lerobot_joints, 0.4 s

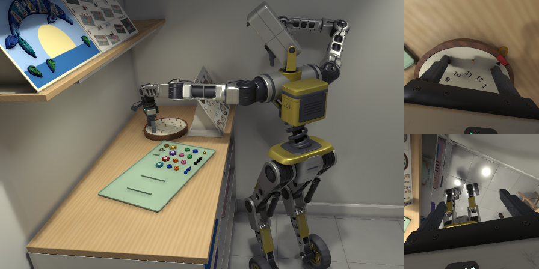R joints 138 46 -107 108 -54 98 -120, 359 -185 302, 0 0 -100, 0 -100 0, 110. L joints 95 58 -114 48 -75 77 75, 496 542 42, 0 0 -100, 100 -6 0, 90. Torso joints 387. Base. Camera -1215 954 823, 83 -34 -44, -41 -91 -7
{"right_j1.pos": 137.8, "right_j2.pos": 45.9, "right_j3.pos": -107.1, "right_j4.pos": 108.4, "right_j5.pos": -53.6, "right_j6.pos": 97.6, "right_j7.pos": -120.0, "right_grip.pos": 100, "left_j1.pos": 95.2, "left_j2.pos": 57.8, "left_j3.pos": -114.1, "left_j4.pos": 48.3, "left_j5.pos": -74.8, "left_j6.pos": 77.3, "left_j7.pos": 74.8, "left_grip.pos": 82, "t1.pos": 386.8, "forward.pos": 0.0, "left.pos": 0.0, "turn_left.pos": 0.0}

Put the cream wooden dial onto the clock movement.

{"right_j1.pos": 137.8, "right_j2.pos": 45.8, "right_j3.pos": -107.1, "right_j4.pos": 108.4, "right_j5.pos": -53.6, "right_j6.pos": 97.6, "right_j7.pos": -120.0, "right_grip.pos": 100, "left_j1.pos": 94.9, "left_j2.pos": 57.7, "left_j3.pos": -113.9, "left_j4.pos": 47.9, "left_j5.pos": -74.4, "left_j6.pos": 77.2, "left_j7.pos": 74.4, "left_grip.pos": 96, "t1.pos": 386.8, "forward.pos": -0.3, "left.pos": 0.1, "turn_left.pos": 0.0}
